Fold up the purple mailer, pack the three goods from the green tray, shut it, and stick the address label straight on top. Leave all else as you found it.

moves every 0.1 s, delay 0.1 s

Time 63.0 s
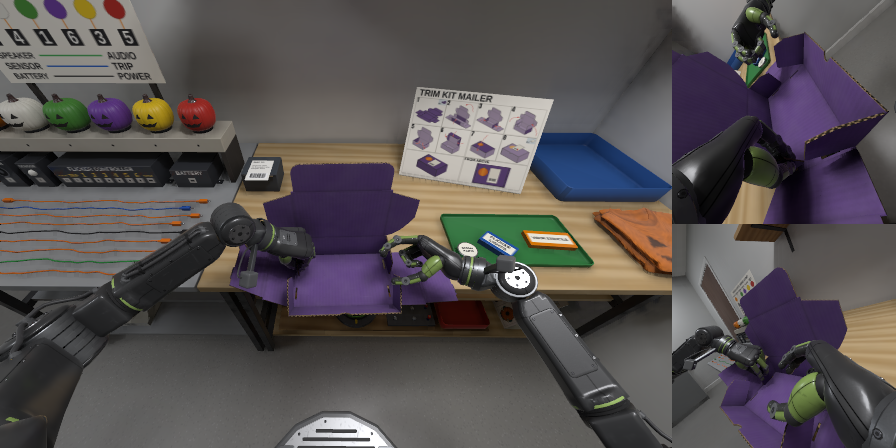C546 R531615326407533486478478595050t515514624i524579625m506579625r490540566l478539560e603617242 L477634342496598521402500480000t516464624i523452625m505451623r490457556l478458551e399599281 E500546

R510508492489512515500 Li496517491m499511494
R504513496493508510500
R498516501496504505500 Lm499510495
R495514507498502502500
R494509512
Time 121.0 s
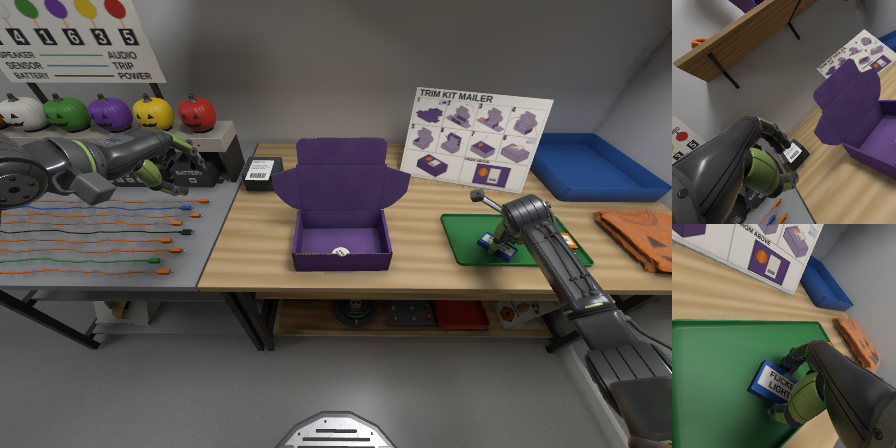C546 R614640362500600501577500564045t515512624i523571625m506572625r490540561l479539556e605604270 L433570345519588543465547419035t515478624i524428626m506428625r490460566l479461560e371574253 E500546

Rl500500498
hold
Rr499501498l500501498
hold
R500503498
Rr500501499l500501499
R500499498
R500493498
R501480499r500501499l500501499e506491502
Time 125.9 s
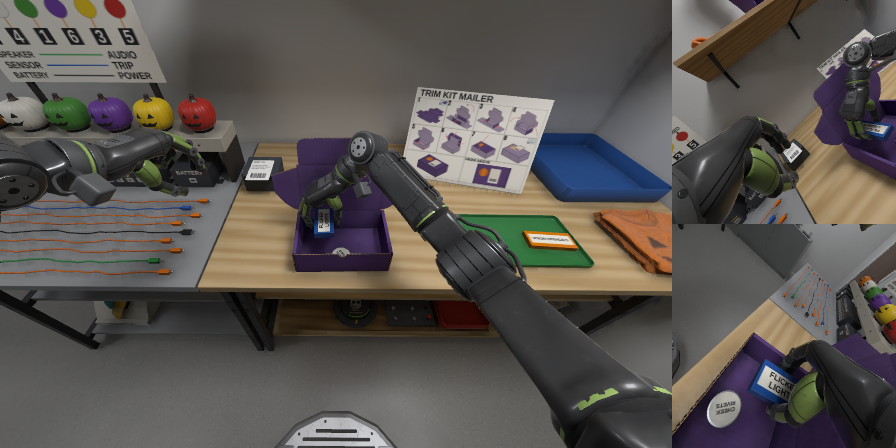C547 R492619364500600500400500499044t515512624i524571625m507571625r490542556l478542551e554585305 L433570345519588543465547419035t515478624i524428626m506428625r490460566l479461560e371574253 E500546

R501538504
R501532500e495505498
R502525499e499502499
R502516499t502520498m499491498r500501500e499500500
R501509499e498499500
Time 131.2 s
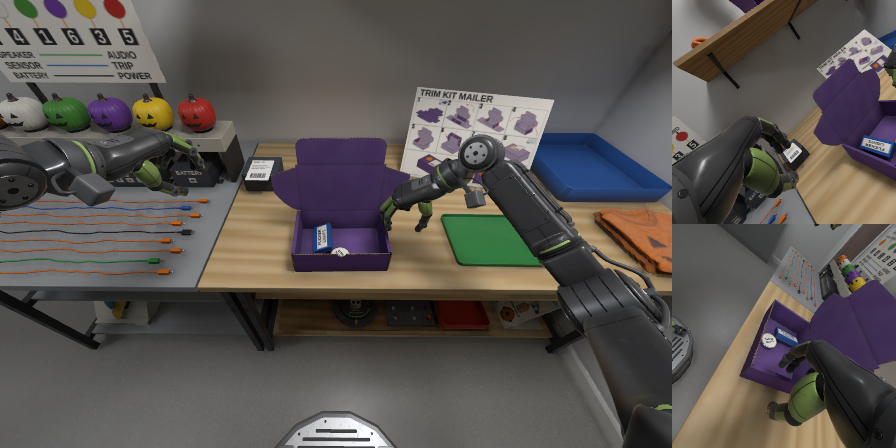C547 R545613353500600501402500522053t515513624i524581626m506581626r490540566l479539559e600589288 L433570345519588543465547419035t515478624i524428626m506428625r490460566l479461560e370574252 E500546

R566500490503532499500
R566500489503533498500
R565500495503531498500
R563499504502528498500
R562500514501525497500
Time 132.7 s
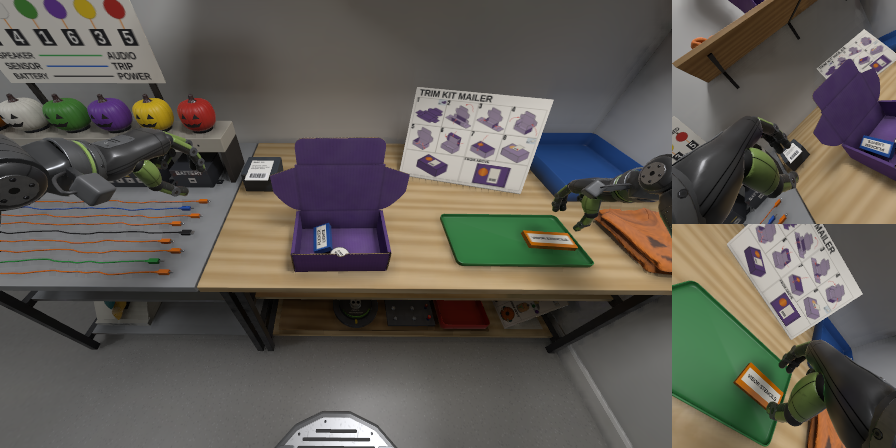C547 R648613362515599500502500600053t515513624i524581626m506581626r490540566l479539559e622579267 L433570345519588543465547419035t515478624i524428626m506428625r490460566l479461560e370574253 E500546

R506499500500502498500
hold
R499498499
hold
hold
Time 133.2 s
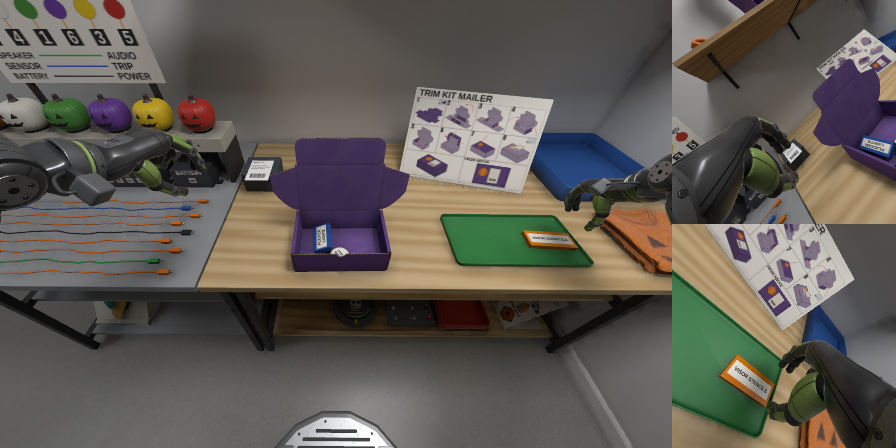C547 R654613362517599499508500600053t515513624i524581626m506581626r490540566l479539559e621578269 L433570345519588543465547419035t515478624i524428626m506428625r490460566l479461560e370574253 E500546

hold
R499498500 L499499499
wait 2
R498507501t500498500i500502500m500502500
R498516504500501500500t500487500i500513500m500513500 L499499499
R498528507
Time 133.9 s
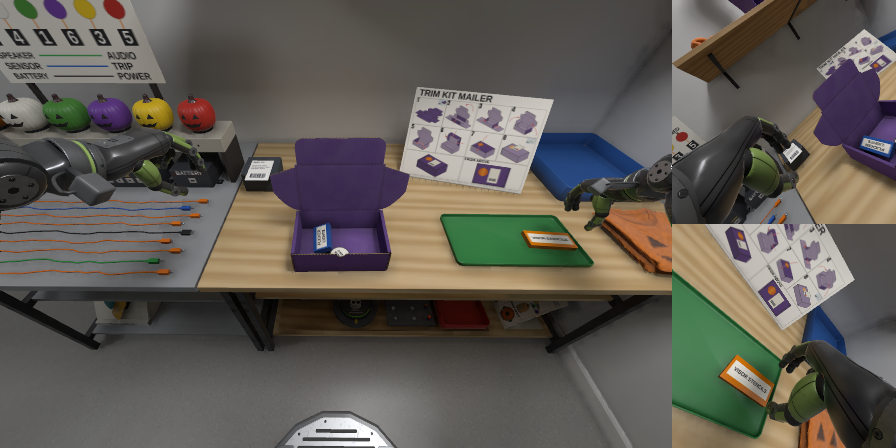C546 R654614362517598499508500600054t515512624i524581626m506581626r490540566l479539559e621578269 L433570345519588543465547419035t515478624i524428626m506428625r490460566l479461560e370574253 E500546

R498536509500501500500
R498538508
R498534506501501499500
R499528502
R499523499
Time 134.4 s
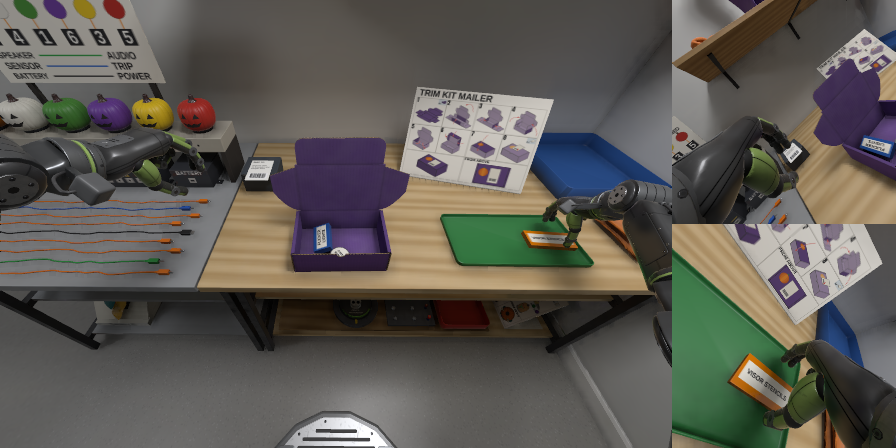C547 R653631366517599498509501600079t515500624i524594626m506594626r490540566l479539559e615584274 L432570345519588543465547419035t515478624i524428626m506428625r490460566l479461560e370574253 E500546

R499516499
R499510499
R500504499
hold
hold
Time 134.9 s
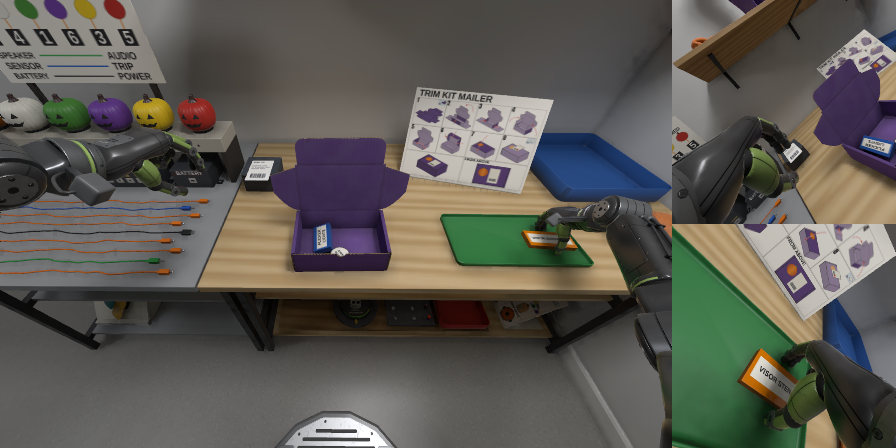C546 R653640367517598499510499599079t515500624i524594626m506594626r490540566l479539559e613587275 L432570345519588543465547419035t515478624i524428626m506428625r490460566l479461560e370574253 E500546

R500503499
hold
hold
Ri501501499
hold
L501499499
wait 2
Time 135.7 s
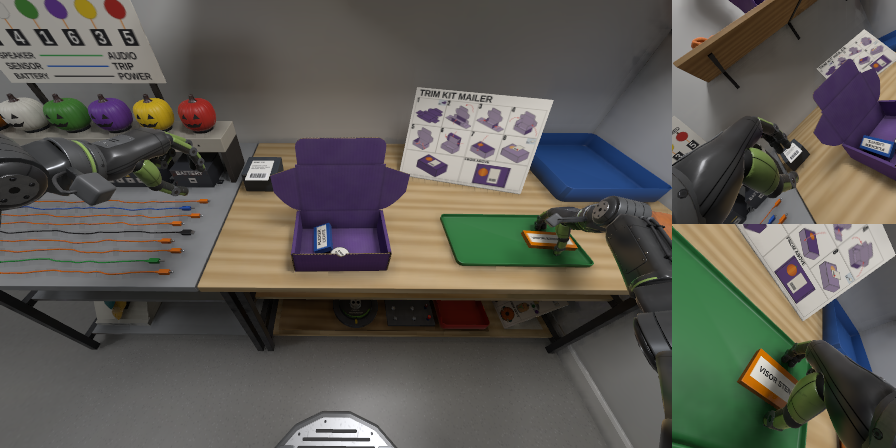C546 R653640367518598500510498599079t515500624i524593625m506594626r490540566l479539559e613587275 L433570345519588543465547419035t515478624i524428626m506428625r490460566l479461560e370574253 E500546

hold
Rt500505500i500492501m500495500
hold
Rt500505500m500495500
Rt500505500m500495500
Rt500505500m500495500
Rt500505500i500499500m500495500
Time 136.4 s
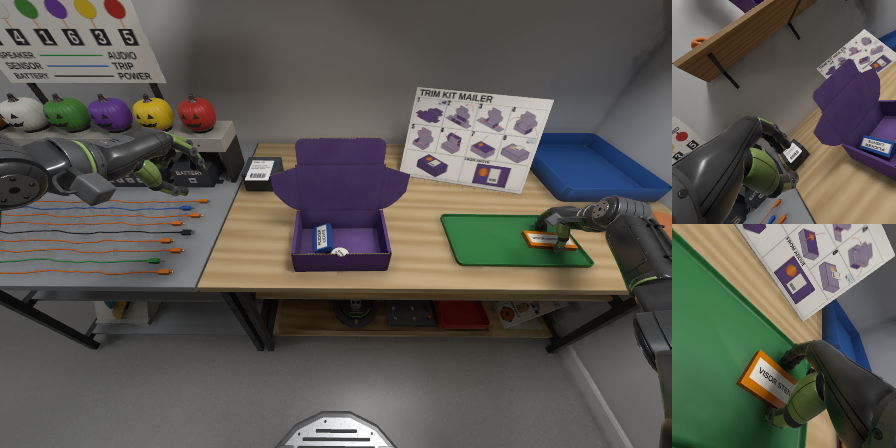C546 R653640368518598500510498599069t515505624i523591625m506588626r490540566l479539559e613587275 L433570345519588543465547419035t515478624i524428626m506428625r490460566l479461560e370574253 E500546

Rt500505500m500495500
Rt500505500m500495500
Rm500495500
Rt500505500m500495500
Rm500495499
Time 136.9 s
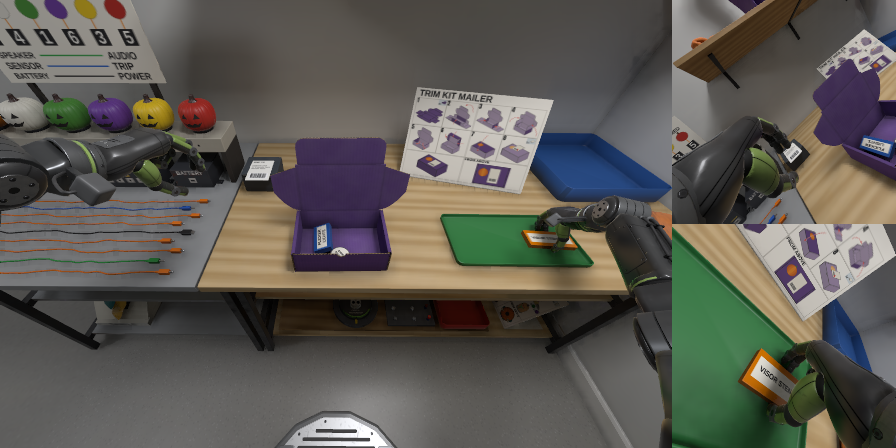C546 R653640367518598500510498599061t515510624i523592625m506580626r490540566l479539559e613587276 L433570345519588543465547419035t515478624i524428626m506428625r490460566l479461560e370574253 E500546

Rt500505500i500495501m500497499r500500499
Rt501512499i500492500m500495498r500500497l500501498
Rt501518498i500489501m500493498l501500497
R500503497m500492498r500500497l501501497
Rt500517498i500490500m500488498r500500497l501501498
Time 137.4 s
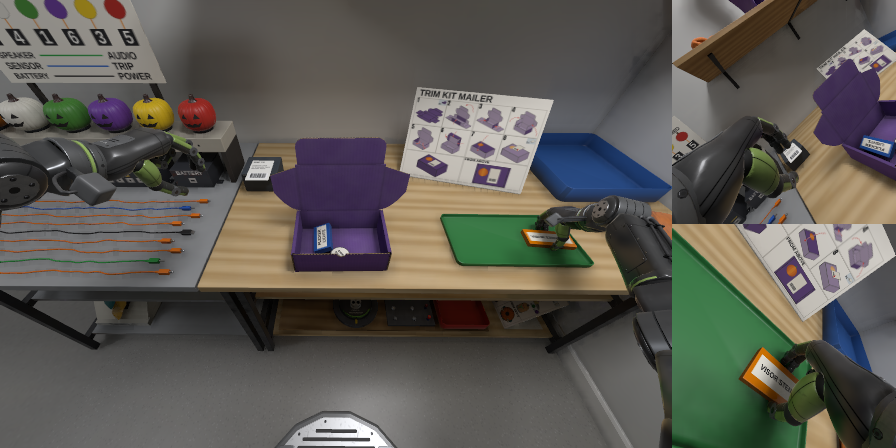C546 R653640368518598500510498599054t516515624i523588625m506581625r490540563l479539557e613587276 L433570345519588543465547419035t515478624i524428626m506428625r490460566l479461560e370574253 E500546

Rt500515498i500492500m500485497r500500497l500500498
Rm500484497r500500497l500500498
Rt499515498m500483497r500500497l500500498
hold
Rr500501498l500501498
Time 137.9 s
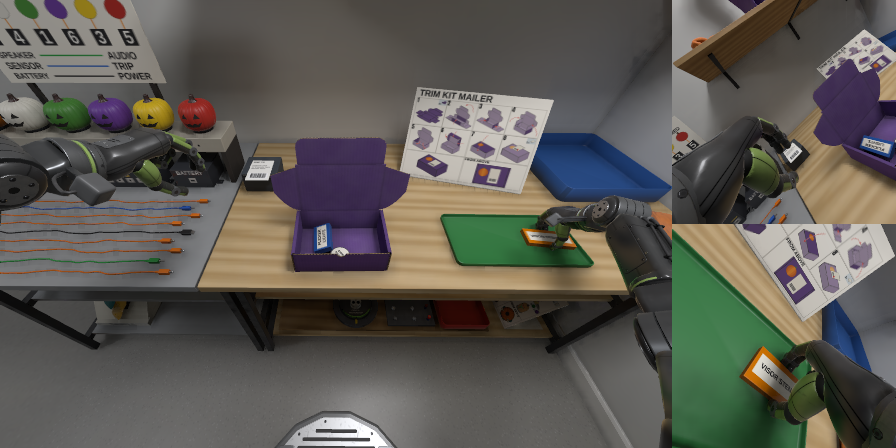C546 R653640368518598500510498599052t516516624i523584625m506581626r491540559l479540554e613587275 L433570345519588543465547419035t515478624i524428626m506428625r490460566l479461560e370574253 E500546

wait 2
Rr499501499l500501498
R500502496
R500497496
R501487497t498516497i501496500r500501499e506492499
R501473499
R499459499
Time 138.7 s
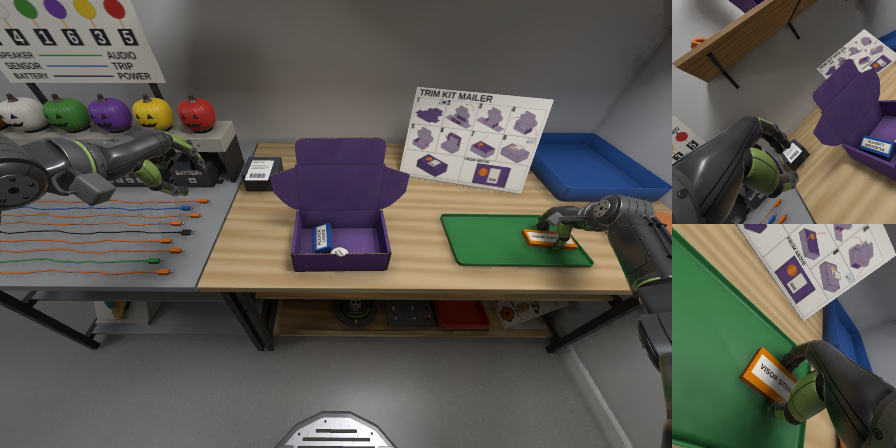C547 R653638367518598499510500600051t516515625i523582626m506580626r490541557l478542551e614586274 L433570345519588543465547419035t515478624i524428626m506428625r490460566l479461560e370574253 E500546

R495450500500499501500t499517497i500499500r500501499
R486451503500495501500 L499499499
R472460507500489501500
R457474510499484502500
R444486511499480503500
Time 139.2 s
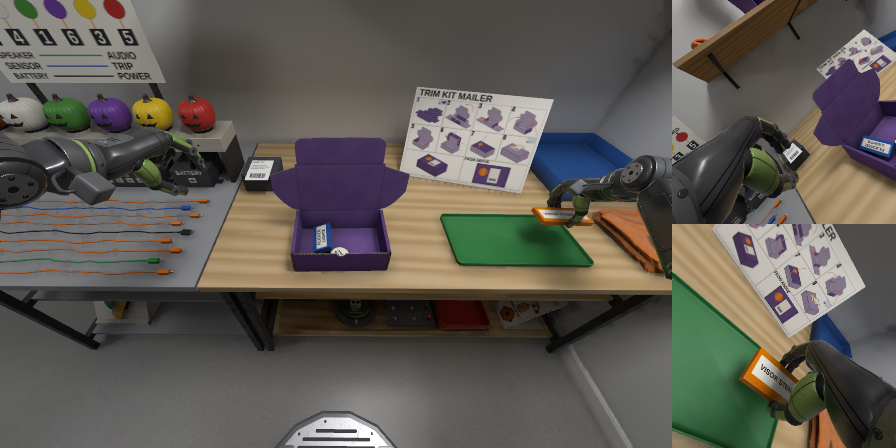C546 R647616369517599500502499600051t515515624i524582626m507580626r490543556l478542551e618579274 L433570345519588543465547419035t515478624i524428626m506428625r490460566l479461560e370574253 E500546

R436495510499477503500
R434498507499477503500
R433499503499477503500
R433499499499477504500
R434499496499476504500
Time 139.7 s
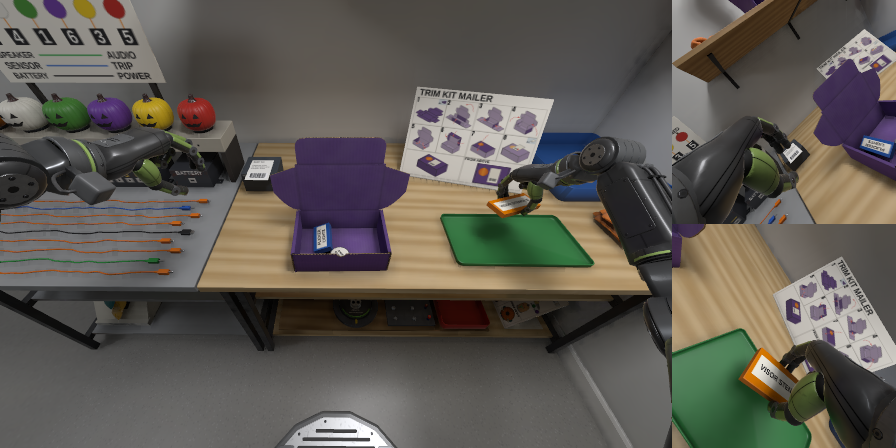C547 R614612374512599504462500592051t515515624i524582626m507580626r490543556l478542551e613582278 L433570345519588543465547419035t515478624i524428626m506428625r490460566l479461560e370574253 E500546

R435498492498476503500e489505509
R435499487498475503500
R436498483498474503500
R437499478497474502500t501517498m499485496
R439499474497474502500
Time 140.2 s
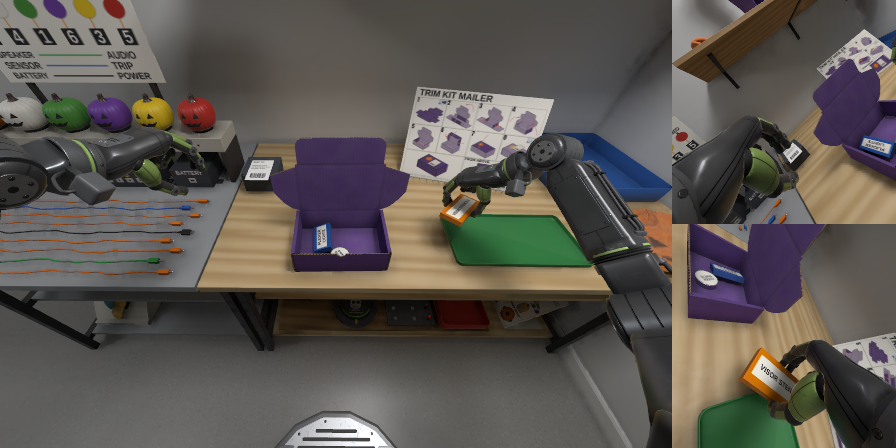C547 R578612369504600505424500565051t515515624i524582626m507580626r490543556l478542551e607586283 L433570345519588543465547419035t515478624i524428626m506428625r490460566l479461560e370574253 E500546

R441499472497473502500
R443499471498474502500
R443499477500476501500
R444500487503480500500
R444500497506484499500
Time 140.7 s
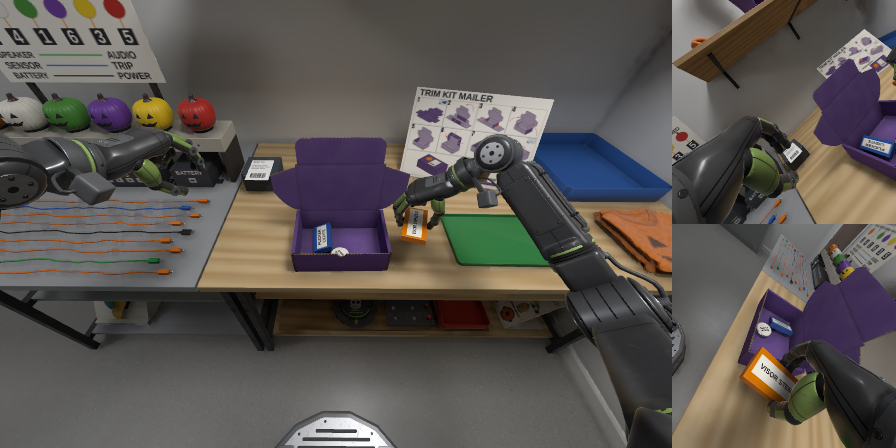C547 R546613356501600503403500523051t516515625i524582626m506580626r490543556l478542551e598590288 L433570345519588543465547419035t515478624i524428626m506428625r490460566l479461560e370574253 E500546

R446501503509487499500t499517497
R454501505509490500500
R467500504506493500500
R481499502504495500500
R493499501
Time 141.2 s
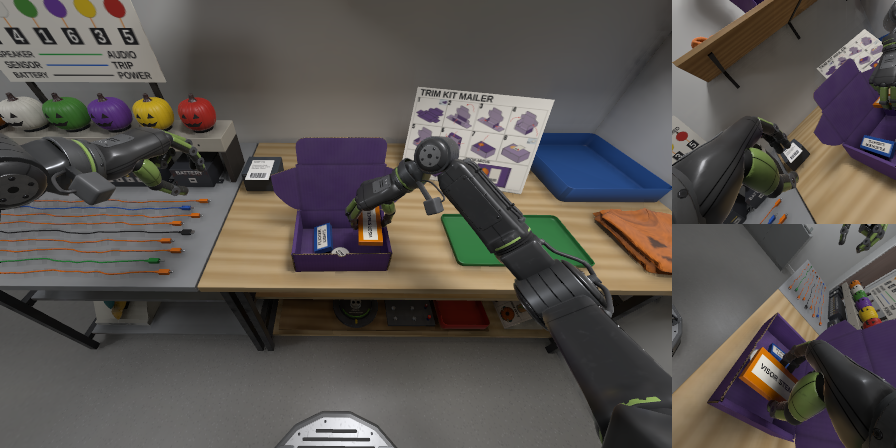C547 R520614357501599516400501500051t516515624i524582626m506580626r490543556l478542551e584592296 L433570345519588543465547419035t515478624i524428626m506428625r490460566l479461560e371574253 E500546

hold
hold
hold
hold
hold
R502500498t498517497
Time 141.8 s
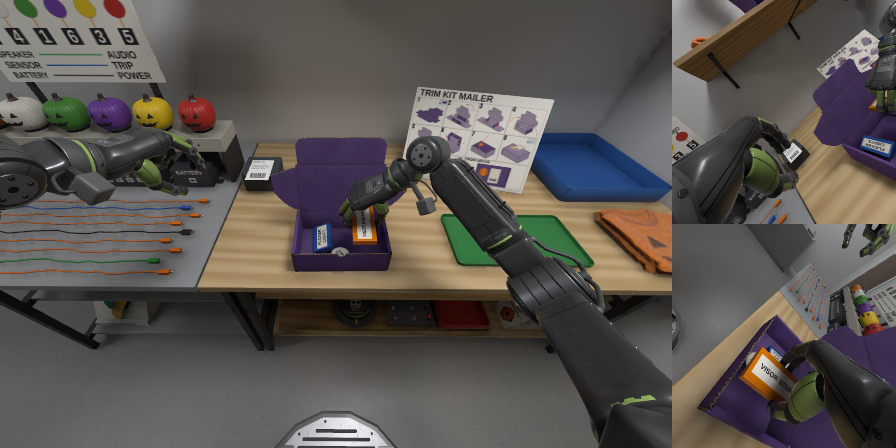C547 R518614358500598517400501498051t516515624i524582626m506580626r490543556l478542551e583592297 L433570345519588543465547419035t515478624i524428626m506428625r490460566l479461560e371574253 E500546

hold
R502499499
hold
hold
R501508505
R500520510500501500500
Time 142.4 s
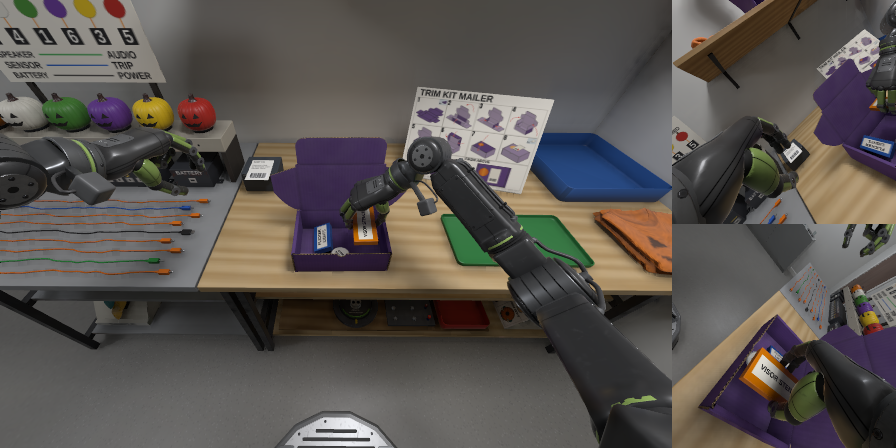C547 R518614358500598517400500498051t515515624i524582626m506580626r490543556l478542551e583592297 L433570345519588543465547419035t515478624i524428626m506428625r490460566l479461560e371574253 E500546

R500535511
R500544509
R501544504
R501536500
R501524498
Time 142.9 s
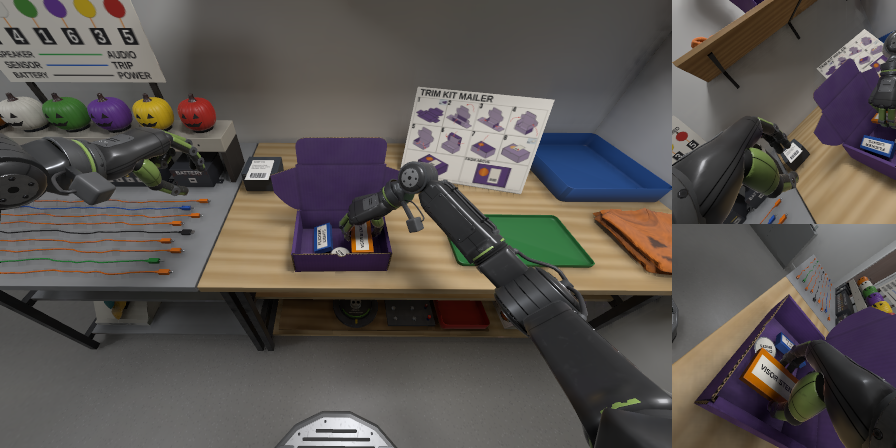C547 R518633363500599517400501499051t515515624i524582626m506580626r490543556l478542551e579597295 L433570345519588543465547419035t515478624i524428626m506428625r490460566l479461560e371574253 E500546

R501513499
R501505499
hold
R501500499
hold
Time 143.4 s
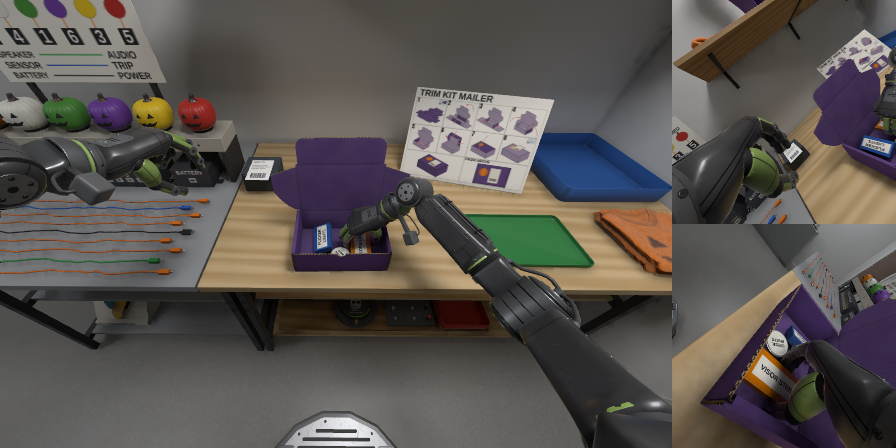C547 R518640363500598517400500499051t515515624i523582626m506580626r490543556l478542551e578600293 L433570345519588543465547419035t515478624i524428626m506428625r490460566l479461560e371574253 E500546

Rt499513498m501489497
Rt500504500i500499500m500496499
Rt500499500i500501500m500501500
Rt500497500i500504500m499503500
Rt500496500i500506500m500505500
hold
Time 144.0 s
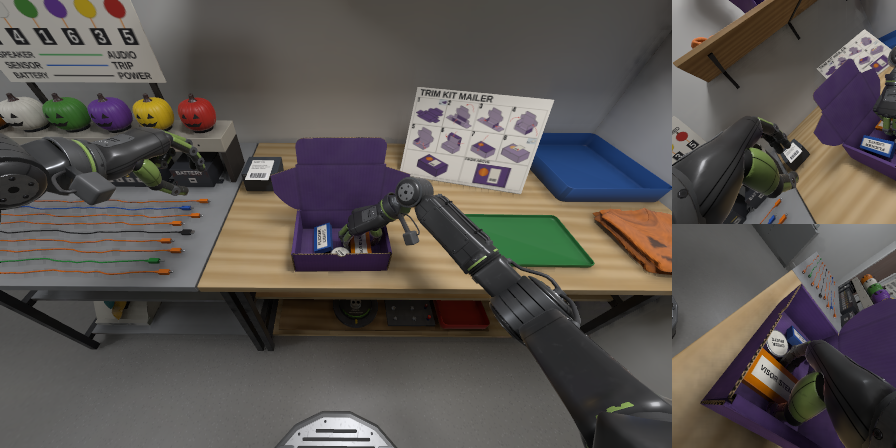C547 R518640363500599517400500499055t515512624i523582625m506582626r490543556l478542551e578600293 L433570345519588543465547419035t515478624i524428626m506428625r490460566l479461560e371574253 E500546

Rm500502500
Ri500504500
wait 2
Ri500503500
R501497499i501503500
R500495499
R498489500i501500500
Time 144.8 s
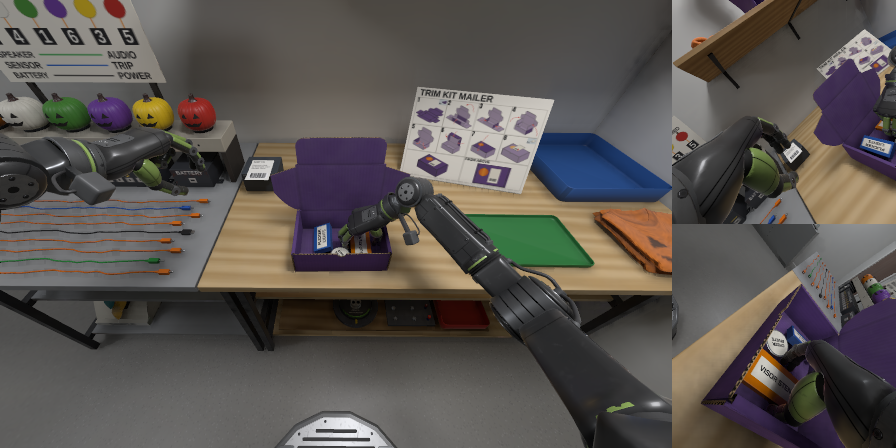C547 R518640363500599517400500499063t515509625i523589626m506585626r490543556l478542551e578600293 L433570345519588543465547419035t515478624i524428626m506428625r490460566l479461560e371574253 E500546

R494486500t500499500i500498500m500501500r500500501
R486488501i500495500r500497503l500499501
R479493501m500500499r500498506l500498505
R479496501r500499504l500498504e487495507
R483498501r500500503l501499506
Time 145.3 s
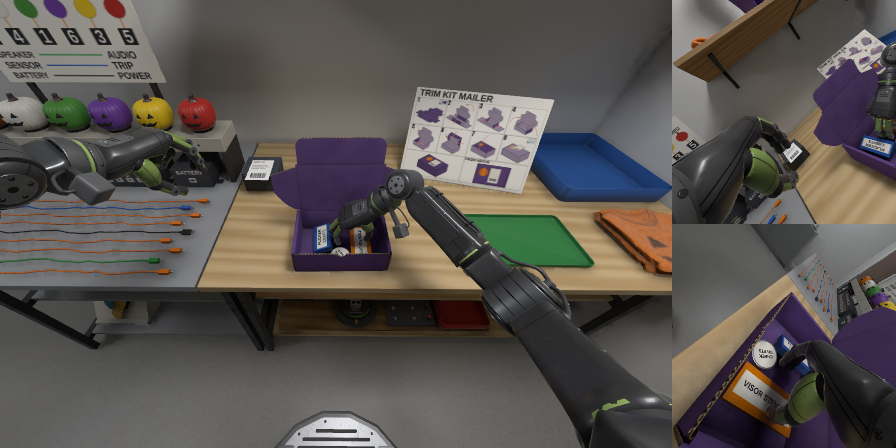C547 R511635363500599517400501499061t515509625i524585626m506585626r490540560l478540553e574598296 L433570345519588543465547419035t515478624i524428626m506428625r490460566l479461560e371574253 E500546

R488498501r500500502
R494496500m501500500l501500504
R502490497r500500502l500500502
R509482495r500500502
R516473495r500500502
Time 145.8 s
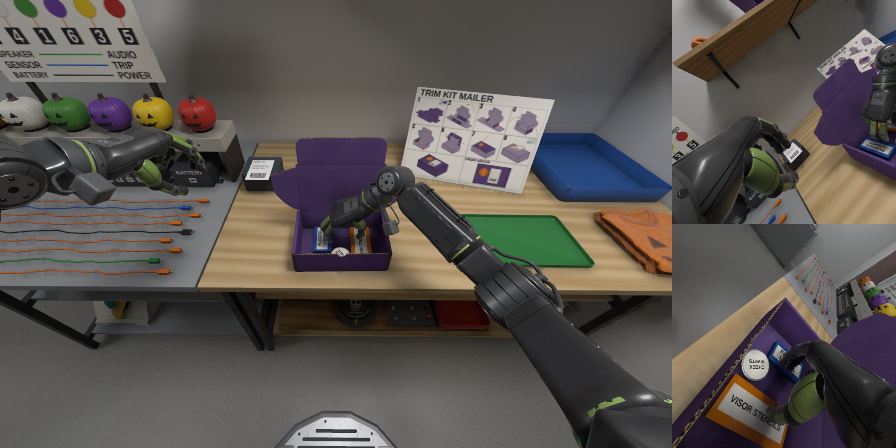C547 R508632363501599517400501499061t515509625i524584626m507585625r490540563l479539559e572596298 L433570345519588543465547419035t515478624i524428626m506428625r490460566l479461560e371574253 E500546

R519467495r500500502
R516471495r500500502
R512479496
R506488498
R502496499
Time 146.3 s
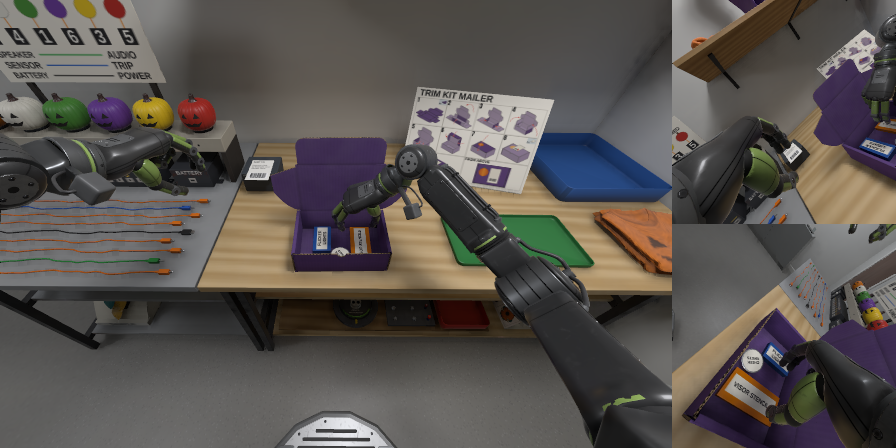C547 R515619362500598518400500499061t515509625i524584626m507585625r490540566l479539559e579593298 L433570345519588543465547419035t515478624i524428626m506428625r490460566l479461560e371574253 E500546

hold
hold
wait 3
L502498498
hold
hold
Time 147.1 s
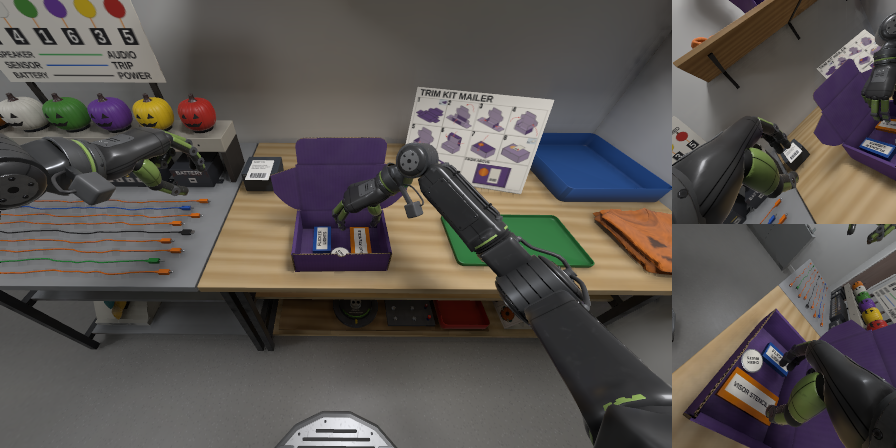C547 R515619361500599517400501499061t515509625i524584626m507585625r490540566l479539559e579592298 L433570345519588543465547419035t515478624i524428626m506428625r490460566l479461560e371574253 E500546

hold
R509494496498503501500t500511500i500489500m500488500 L509498504499498501500t500496500i500502500m500502500
R519489492495507501500i500488500 L520496510499496501500t501491498i500505499m500504499r500500498l500500498
R532483489492512501500t500511500m500489500 L534493517499494500500t500496499i500502499m500502499r500500499l500501500
R540479486490516502500t500503500 L544491523498492500500t500501500i500501500m500501500r500500501
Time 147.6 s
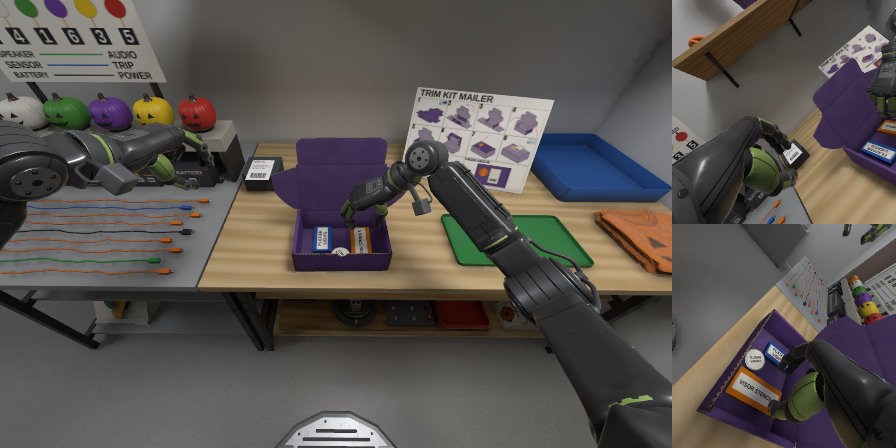C547 R520616359501599512400500506042t515517625i524574626m507575625r490540566l479539559e582592297 L439569348517589543468546417027t515473624i524431625m506431625r490460565l479461559e374577260 E500546

R540477487492520504500t500499500m499500500 L551489526498491501500r500500501l500500501
R536477489496523504500t501503499i499497499m500498499r500500499 L552489527498490501500
R531477492500526505500t500500499i500499500m499500500r499500500 L552489527499490501500
R527478494504528505500t500505499i500498500m500498500r500500499 L551489527499490501500
R525479495505528505500t500501500i500501500m500501500r500500501 L550490527498491501500
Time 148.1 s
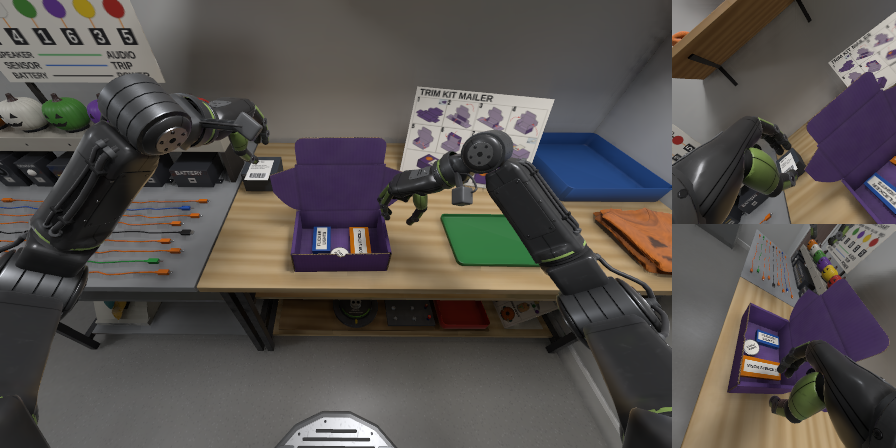C547 R539604353496600505412494546036t515521624i524571625m506572625r490540566l479539559e597592288 L465564362509591541483542411030t515476624i524431625m506431625r490460566l479461560e398579292 E500546

R525479495505528505500i500501500m500501500 L550490527498491501500
R525480495504528505500 L549491527498490501500
R525480495504528505500 L546493526499491500500
R524479495505529505500t500499500 L537499521499493500500
R523478496505528504500 L525504514499495500500
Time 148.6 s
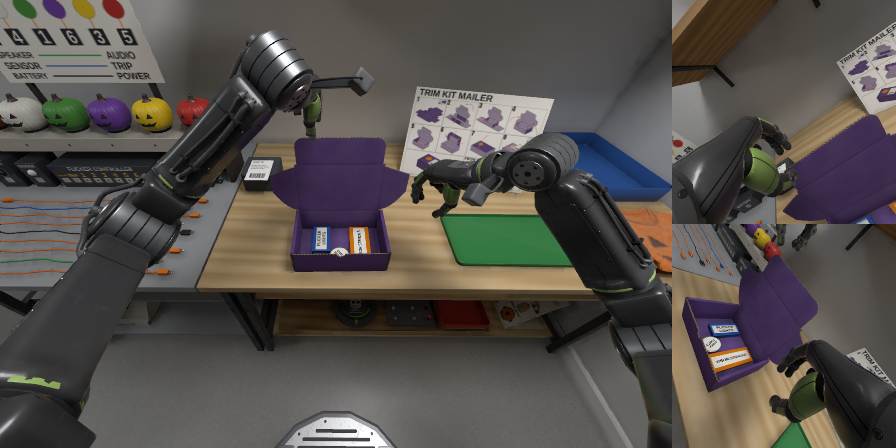C547 R552594352493598518448481583035t515522624i524572625m506573625r490540566l479539559e609591276 L490560377501593538497538408030t515476624i524431625m506431625r490460566l479461560e428569309 E500546

R519477502504524504500 L511506507500497500500
R514477512503520503500 L502505503
R508475526502513501500
R503474535501506500500
R500478532
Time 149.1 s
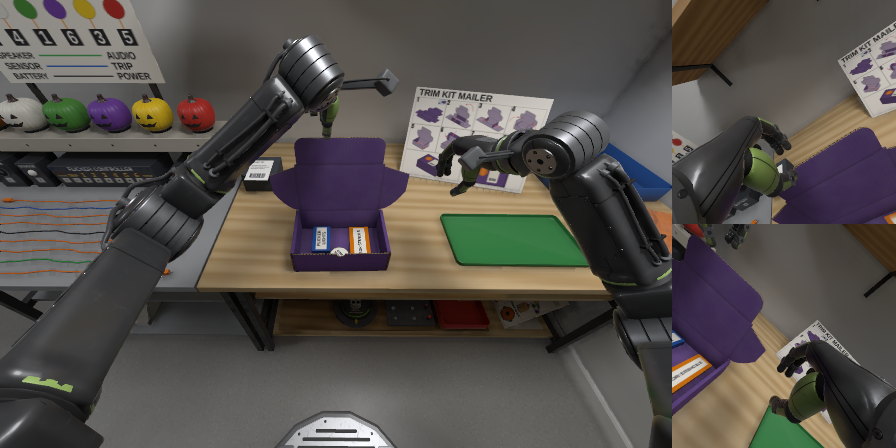C547 R561581359495597525482474595036t515521624i524572625m506573625r490540567l479539559e609588278 L495562380499593537501537407030t515476624i524431625m506431625r490460566l479461560e437568311 E500546

R499484523
R499492511
R499496502
hold
hold
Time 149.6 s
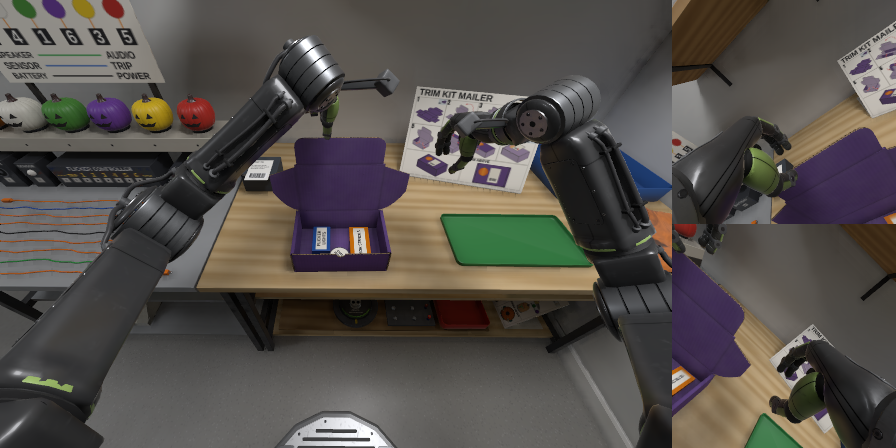C547 R561576368495597525482474595036t515521624i524572625m506573625r490540567l479539559e604584286 L496562380499593538501538407030t515476624i524431625m506431625r490460566l479461560e437568311 E500546

hold
hold
R498499499 L498499499
R497499499 L497499499
L497499499
hold
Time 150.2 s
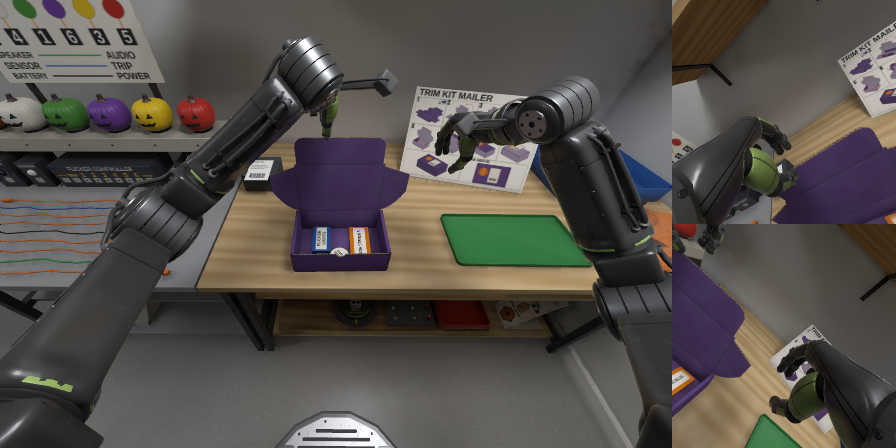C547 R561576368495597526482474595036t515521624i524572625m506573625r490540567l479539559e604584287 L495562380499593537501537407030t515476624i524431625m506431625r490460566l479461560e436568311 E500546

hold
hold
L499506499e497503499
L499513500e496507498
L498521500e495512497
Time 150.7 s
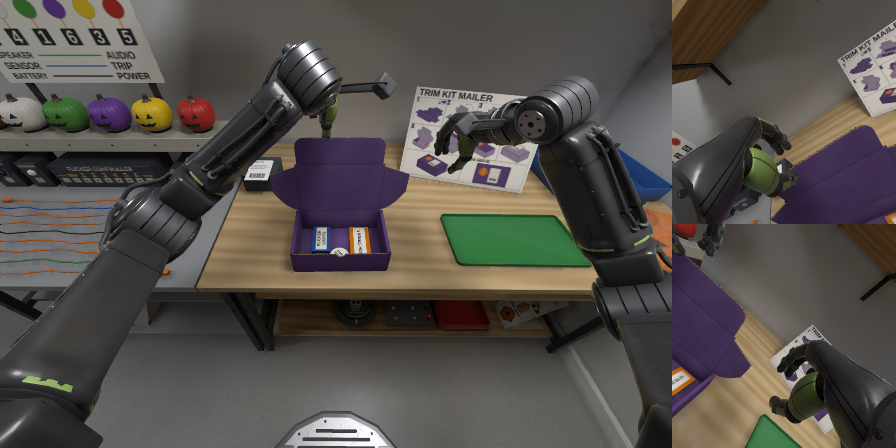C547 R560576368495597526482474595036t515521624i524572625m506573625r490540567l479539559e604584287 L495564380499593538501538407030t515476624i524431625m506431625r490460566l479461560e436569310 E500546

L498523500
L499520500
L499513499
hold
hold
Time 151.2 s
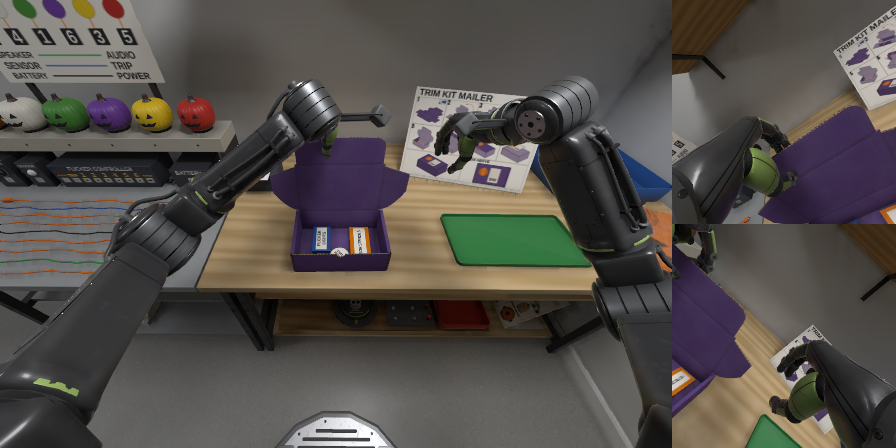C547 R560576368495597526482474595036t515521624i524572625m506573625r490540567l479539559e604584287 L495575380499593537501537407030t515476624i524431625m506431625r490460566l479461560e434575309 E500546

L499499499
L499499499
Lt500495500i500505500m500505500
hold
L499499498i500505500m500505500
L499499497501500500500t500496500i500505500m500505500
L499499497502500500500t500497500i500505500m500505500
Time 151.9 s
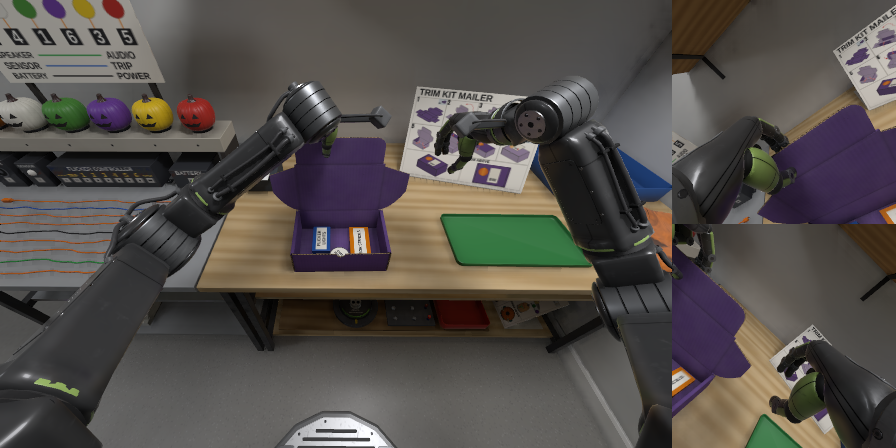C547 R561576368495597526482474595036t515521624i524572625m506573625r490540567l479539559e604584287 L495575380499593537501537407021t515471624i524436625m506436625r490460566l479461560e434575309 E500546

L498499497t500497500i500505500m500505500
L499499497502500499500t500496500i500505500m500505500
L499499497t500496500i500505500m500505500
L499500497501500500500t500496500i500506500m500505500
L498499496502500500500t500496500i500506500m500505500
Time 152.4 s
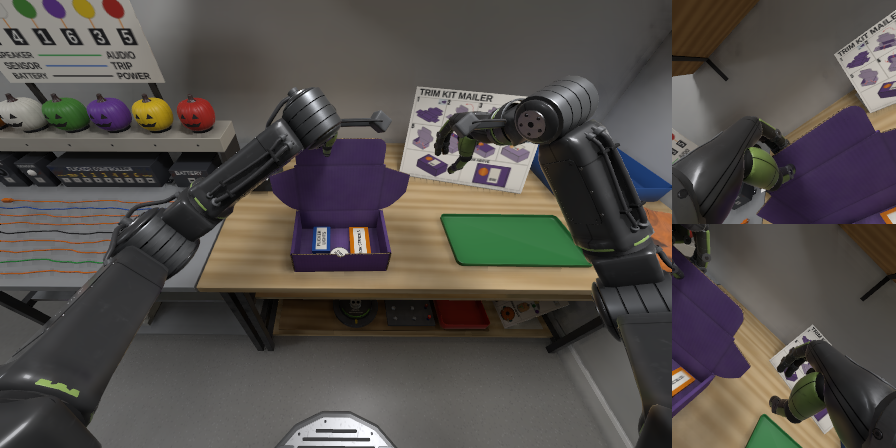C547 R561576368495597526482474595036t515521624i524572625m506573625r490540567l479539559e604584287 L495575379500592540501540408008t515466624i524443626m506443625r490460566l479461560e433576308 E500546

L499500494504500500500t500496500i500505500m500505500
L499502488510500500500t500496500
L499506481516500501500t500494498i499505498m500502498
L499511477522500501500t502484494i497510496m499506496r500500497l500500498
R498499499 L499516477526500500500t503475488i496515493m499511493e481529483
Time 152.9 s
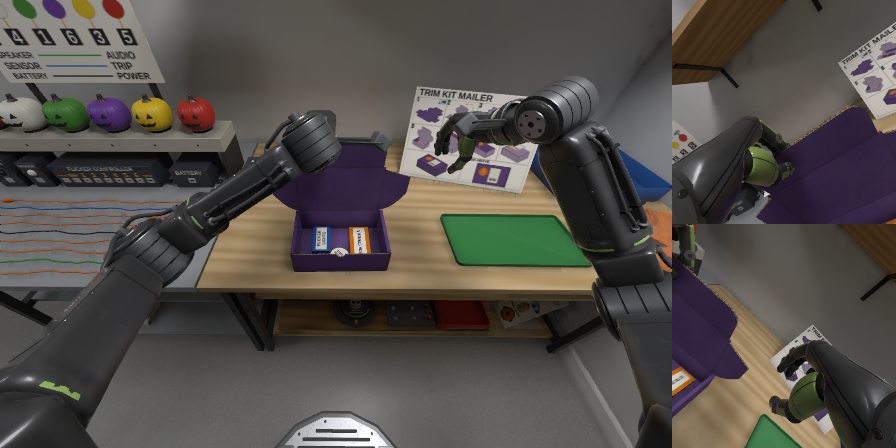C547 R560576368495597526482474595036t515521624i524572625m506573625r490540567l479539559e604584287 L495575375499585553501553415001t515463625i524447626m506448626r490460566l479461560e429581306 E500546

R493499501499500500500 L499520480528500500500t503474488i496515493m499512493r500500497l501500497e482529481
R485499503498501500500 L499523484528500501500t503476489m499513493r500500497e486528481
R470499506497503499500 L499526490528500501500t503478490r500500497l501499497e490527481
R455499509495504499500 L499529495528500501500i494516492m500514492r500500497e494525482
R445498512494505499500 L498531499527500501500t503479490i494515494m504513493r500500497l500500498e499521485
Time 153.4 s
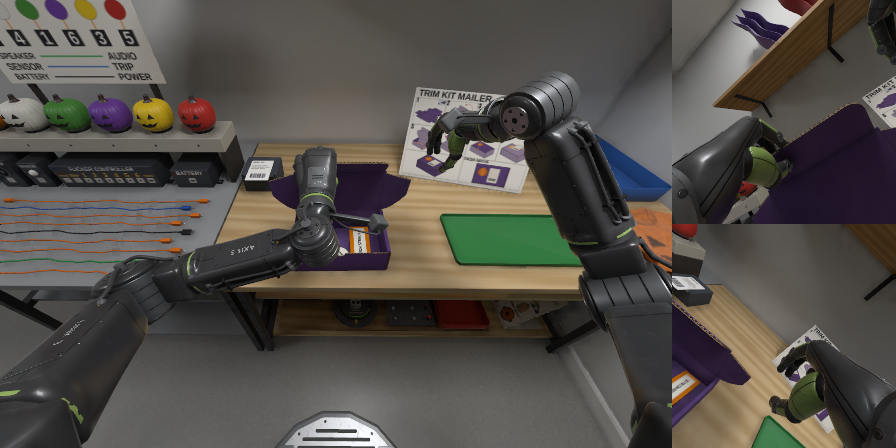C546 R554576370496597523484477596036t515521624i524572625m506573625r490540567l479539559e599583292 L495580367499547588501588453000t515458622i526447626m501447625r490460561l479461556e421595298 E500546

R440498512493506499500 L498530502527500501500t503478490i493514494l500500498e505517489
R439498512493506499500 L500527504525500501500t501477489m498513493r500499497l500500498e512513494
R440498511494506499500 L501525505522500501500e516510498
R445502509495505499500e456478517 L501519503515501501500m496515492l500499498
R452506508495504499500e465478511 L501513502507501501500
